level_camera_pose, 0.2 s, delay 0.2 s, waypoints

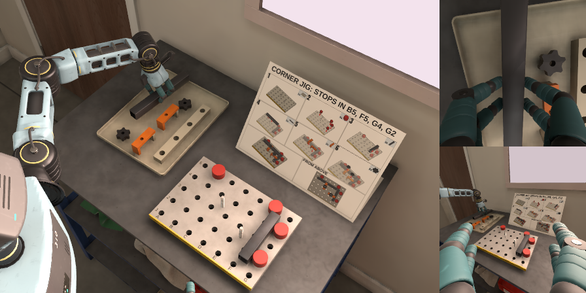R 12 871 279, 16 15 98, 99 2 -16, 112, tips 19 -66 131, 19 66 131, -19 66 131, -19 -66 131. L -191 1130 1041, 10 99 10, 73 0 -68, 23, tips 18 20 130, 19 -19 130, -19 -19 131, -19 20 130. Base. Camera 1192, 0 81 59, 100 0 0
R503718320516515598599502484112t500500500i500500500m500500500r500500500 L452782510510599510573500432023t500500500i500500500m500500500r500500500 B500500500

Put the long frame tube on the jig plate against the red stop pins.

R503718319516515598599502484112 L465772488510599505542500409009t500471486i500541472m500541472r500459474
